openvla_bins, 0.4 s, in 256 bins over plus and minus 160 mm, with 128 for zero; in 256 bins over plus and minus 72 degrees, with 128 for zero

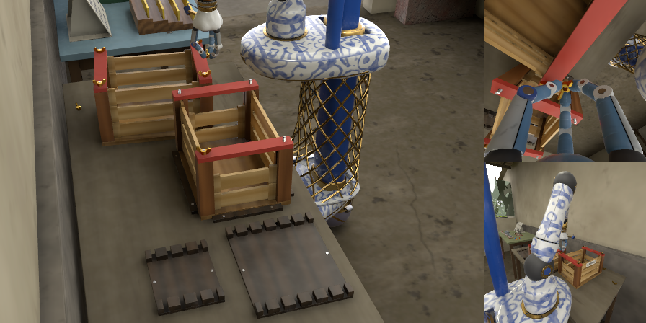R -105 -335 1979, -1 80 60, 96 -16 23, 11, tips 0 -14 147, 12 7 146, -10 6 146. Base. Camera 1953, 0 -80 -59

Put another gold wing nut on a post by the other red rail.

203 161 94 128 128 128 0 128 128 128 128 128 128 128 128 128 128 128 128
